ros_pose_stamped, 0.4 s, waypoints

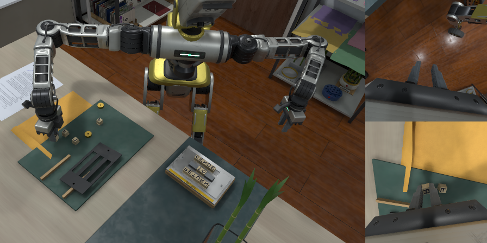R 337 -488 47, 0 0 -100, -98 19 0, 17. L 280 399 120, 0 0 -100, -99 -14 0, 28. Base. Camera 1073 -147 1075, -63 11 -77, 2 99 13
right_pose: {position: {x: 0.3374, y: -0.4882, z: 0.0471}, orientation: {x: -0.634, y: 0.773, z: 0.000, w: 0.001}}
right_gripper: {position: 0.0172}
left_pose: {position: {x: 0.2803, y: 0.3994, z: 0.1200}, orientation: {x: 0.756, y: -0.655, z: -0.001, w: 0.002}}
left_gripper: {position: 0.0282}
base: {forward: 0.0000, left: 0.0000, turn_left: 0.000}

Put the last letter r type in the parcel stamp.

right_pose: {position: {x: 0.3508, y: -0.4265, z: 0.0887}, orientation: {x: -0.731, y: 0.683, z: 0.006, w: 0.001}}
right_gripper: {position: 0.0132}
